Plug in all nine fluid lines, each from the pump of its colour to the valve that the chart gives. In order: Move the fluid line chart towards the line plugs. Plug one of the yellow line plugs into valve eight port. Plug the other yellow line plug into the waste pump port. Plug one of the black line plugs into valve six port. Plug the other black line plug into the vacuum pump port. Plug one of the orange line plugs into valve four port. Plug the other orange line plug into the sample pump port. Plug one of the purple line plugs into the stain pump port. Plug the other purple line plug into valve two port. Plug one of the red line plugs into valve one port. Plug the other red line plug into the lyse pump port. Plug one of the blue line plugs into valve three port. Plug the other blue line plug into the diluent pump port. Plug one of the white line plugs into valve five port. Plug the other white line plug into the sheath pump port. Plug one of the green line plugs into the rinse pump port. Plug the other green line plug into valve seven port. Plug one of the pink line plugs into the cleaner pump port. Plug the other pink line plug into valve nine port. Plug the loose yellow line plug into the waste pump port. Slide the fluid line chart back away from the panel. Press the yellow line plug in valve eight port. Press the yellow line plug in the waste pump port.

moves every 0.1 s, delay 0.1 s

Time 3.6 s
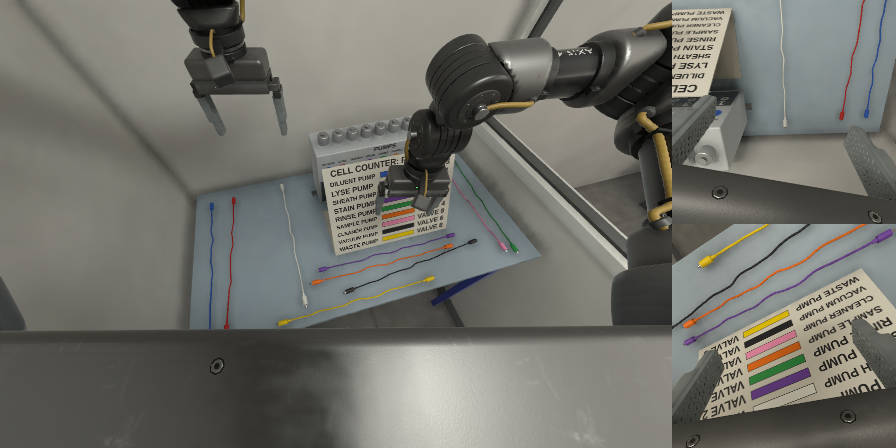C558 R539608330500600500400500499110e598528328 L459566348500600500400500499110e408491313 E500558

hold
R499498498499504500500e500494499
R496495495498509501500e499488498
R492490491497517502500e498478496
R488486488496525503500e497468493
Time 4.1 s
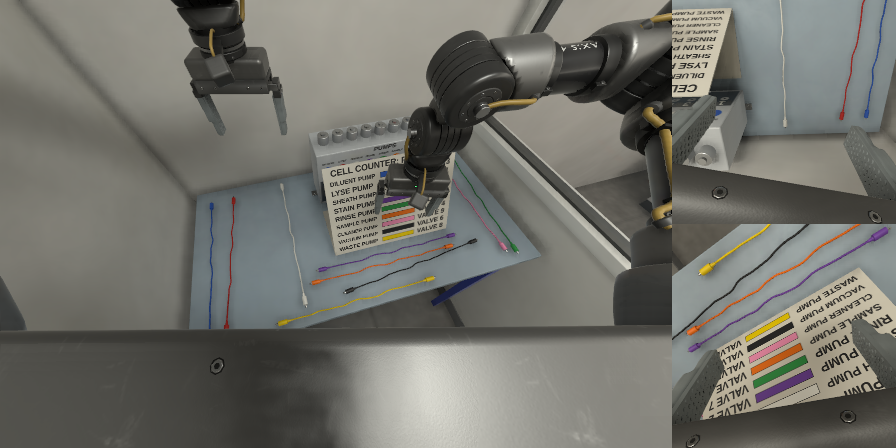C558 R538606328499600498400499507110e598526327 L459566348500600500400500499110e408491313 E500558

R487483486495530503500e495460489
R486481486494533503500e496465489
R487480487495533502500e499477492
R488481489495533502500e501487494
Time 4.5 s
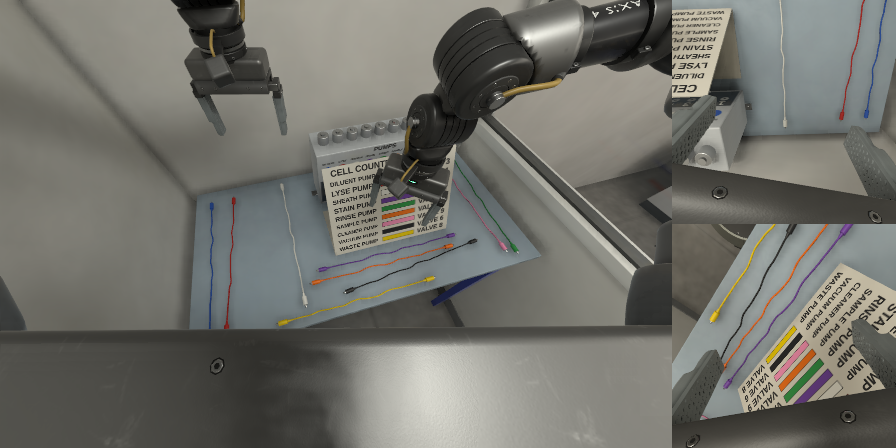C558 R533600323494600493412498547110e596513324 L459566348500600500400500499110e408492313 E500558

R489481491496532502500e502491495
R489481492497533502500e502491495
R489481492498533501500e501490495
R489481493498532501500e500490495
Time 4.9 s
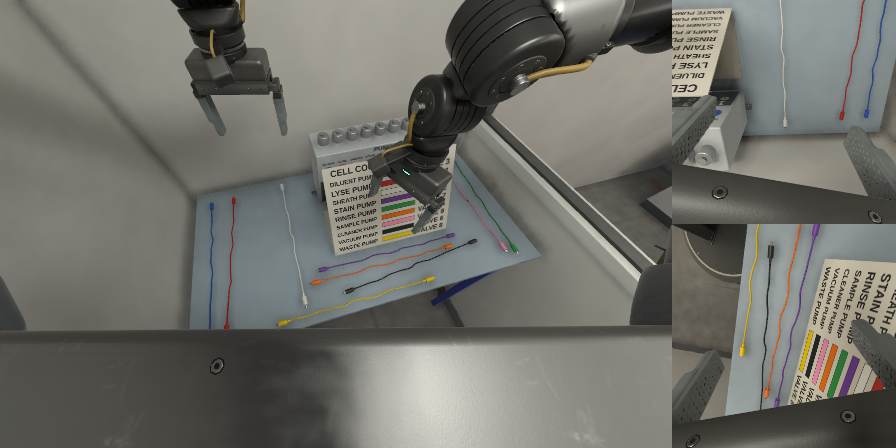C558 R529593320488599493441499580110e596508322 L459566348500600500400500499110e408492313 E500558

R490480494498532501500e500488494
R490480495499533501500e499486494
R491482495499533501500e497485493
R491482495500532501500
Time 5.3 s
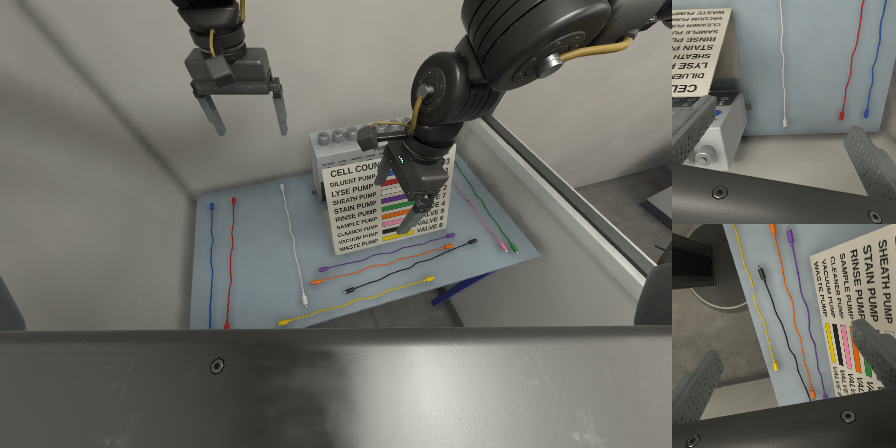C558 R525585318485599497481500598110e596503319 L459566348500600500400500499110e408491313 E500558

R492482495500532501500
R492482495500532501500
R492482495500532500500
R492482495500532500500
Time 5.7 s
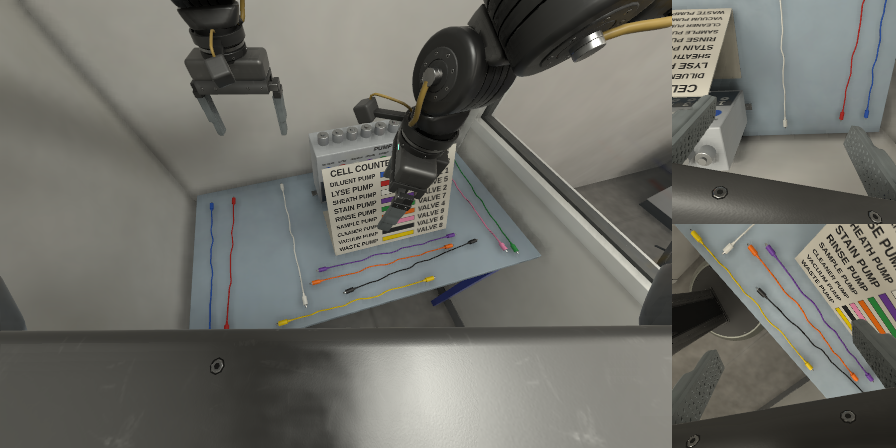C558 R522578316484599504525500597110e594497317 L459566348500600500400500499110e408491313 E500558

R491482496500533500500
R492483495500533501500e485479489
R492484494500533501500
R492484493501533501500
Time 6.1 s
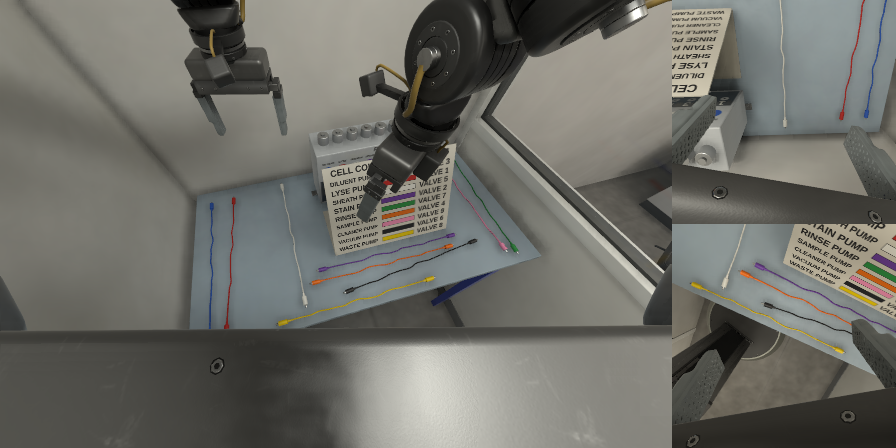C558 R518571314487599511564500577110e589490313 L459566348500600500400500499110e408491313 E500558

R492484493501533500500
R492484492501533500500
R492484492502533500500
R491485491503533500500e476478483
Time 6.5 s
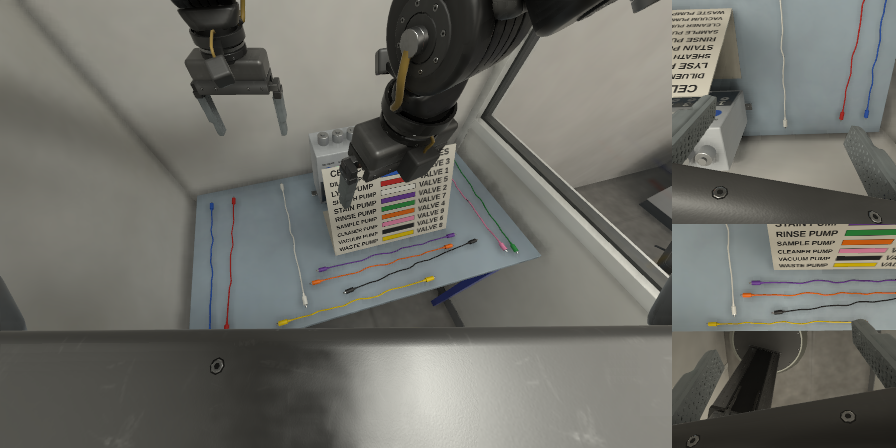C558 R515565311493598517591500541110e581482309 L459566348500600500400500499110e408491313 E500558

R491485490503534500500e474478481
R492486488504534500500
R492486487505533500500
R491487487505533499500e469477472
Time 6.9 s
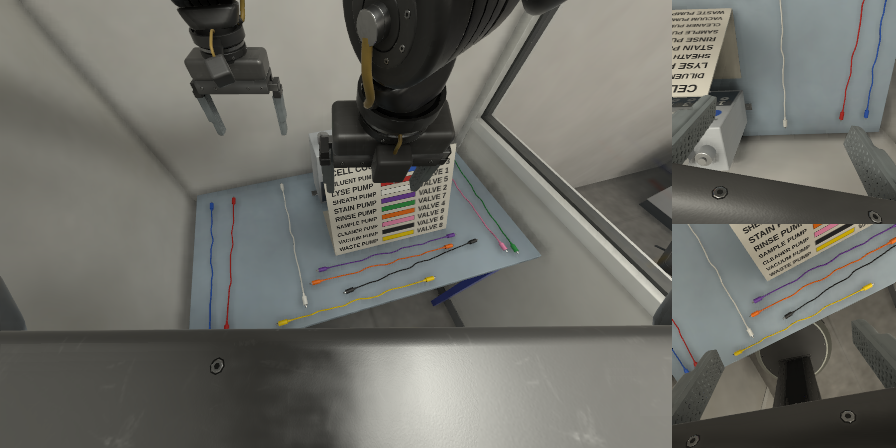C558 R512559307502597523600499496110e571473302 L459566348500600500400500499110e408491313 E500558

R491487486506533499500e467476466
R493490488505527499500e473482472
R496495492503515499500
hold
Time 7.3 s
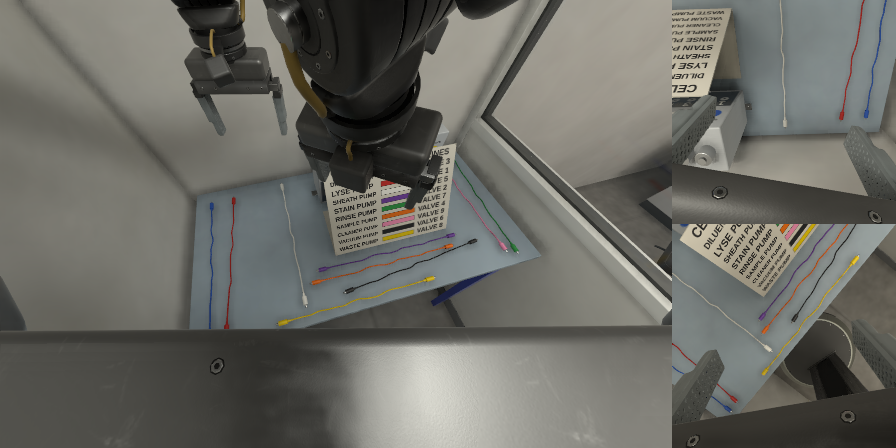C558 R509554302513595527590499457110e559465291 L459566348500600500400500499110e409491313 E500558

hold
R502500502
hold
R500498499 L500499499
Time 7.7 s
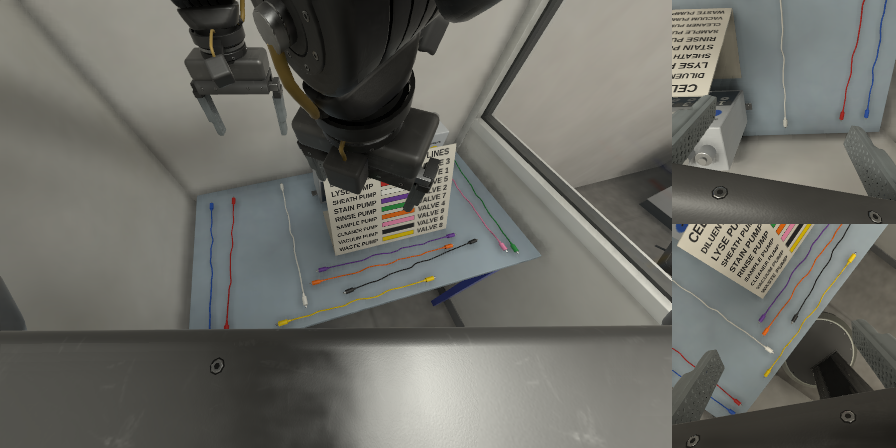C558 R509554302514595527590499456110e557464289 L459566348500600500400500499110e408491313 E500558

R499493499e501494500 L499493498e500494500
R499485499e500485500 L499485499e500485500
R500478500e500478500 L500477500e500477500
R501476500e500476500 L501476500e500476500
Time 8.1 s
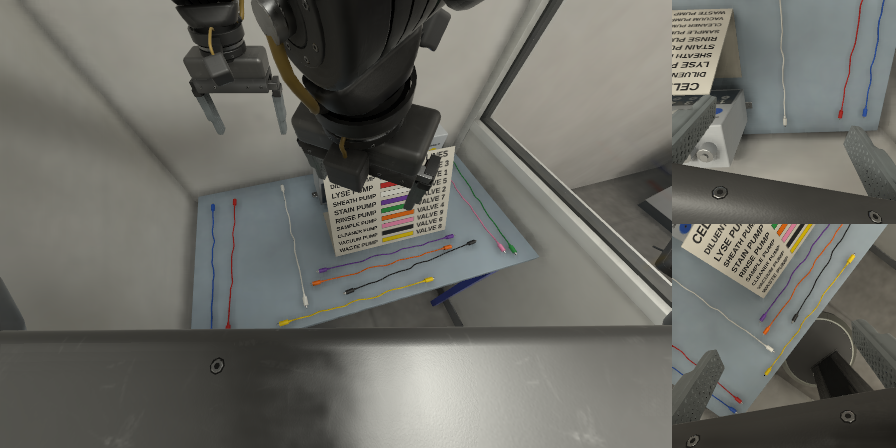C558 R509554302514595527590499456110e558466289 L459566348500600500400500499110e408492313 E500558

R501478500e500477501 L501477500e500477501
R500484500e500483501 L500484500e500484501
Re499492501
R500499500
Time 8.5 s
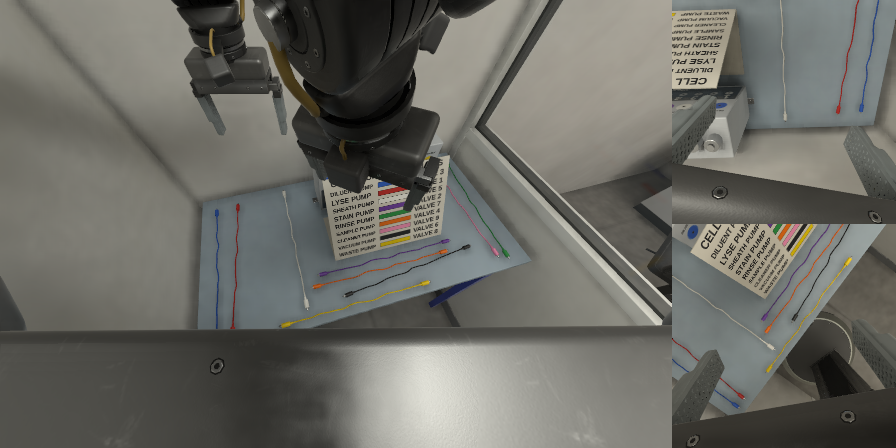C558 R509554302514595527590499456110e558465290 L459566348500600500400500499110e408492313 E500558

hold
hold
hold
hold
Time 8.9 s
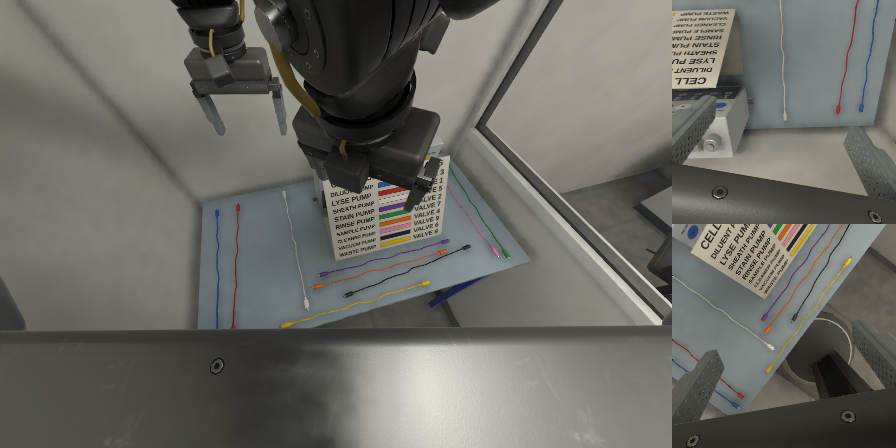C558 R509554302514595527590499456110e558465290 L459566348500600500400500499110e408491313 E500558

B500500497
B500500490
B500500480
L502500500 B500500470
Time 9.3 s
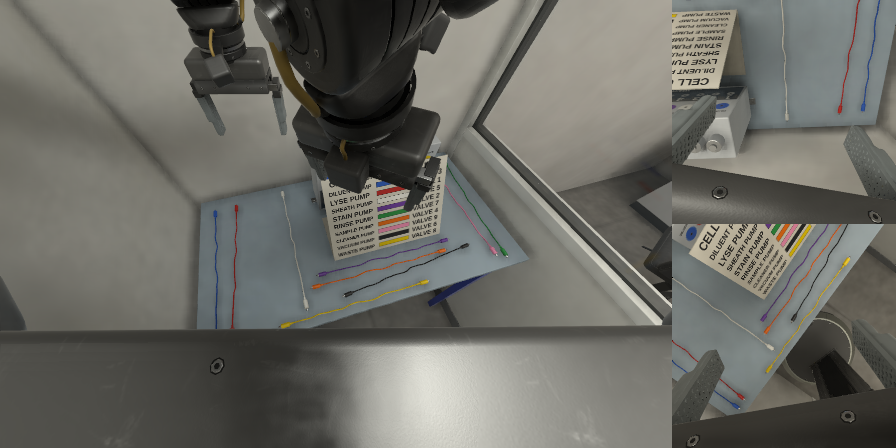C558 R509554302514595527590499456110e558464290 L459566348500600500400500499110e408491313 E500558

B500500462
B500500454
L502500500 B500500447
R501500499 L501500500 B500500439
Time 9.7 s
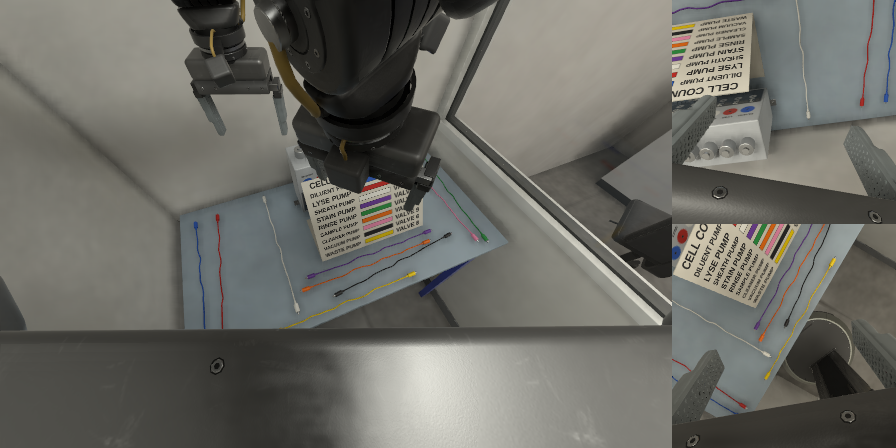C558 R509554302514595527590499456110e557464291 L459566348500600500400500499110e407491311 E500558

B500500433
B500500428
B501500422
L502499500 B501500419
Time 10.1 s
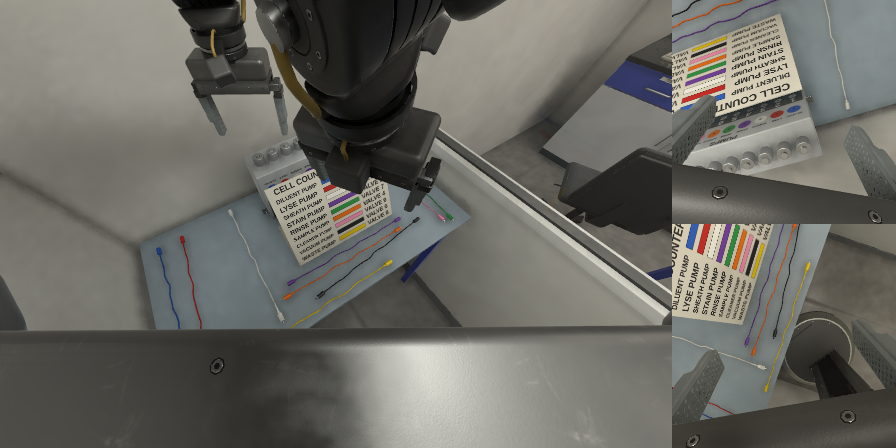C558 R509554302514595527590499456110e557464291 L459566348500600500400500499110e406492311 E500558

B500500415
R501500500 B500500413
B500500413
B500500414
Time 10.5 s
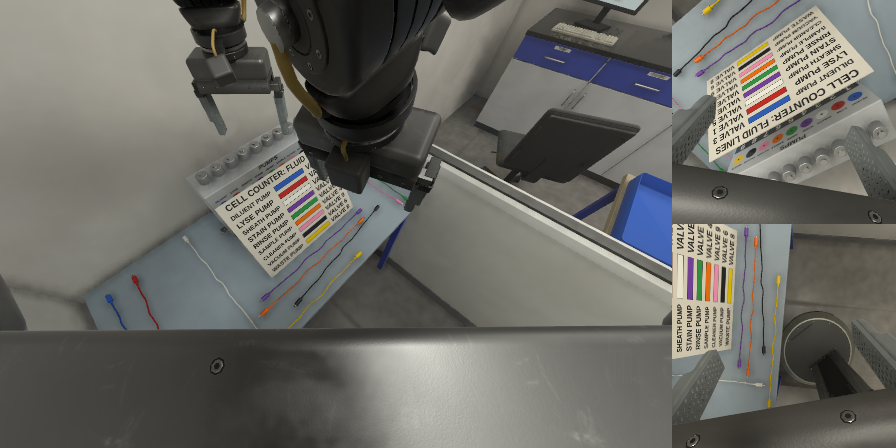C558 R509554302514595527590499456110e556464291 L459566348500600500400500499110e406491310 E500558

B500500414
L500500499 B501500415
B500500417
B500500421
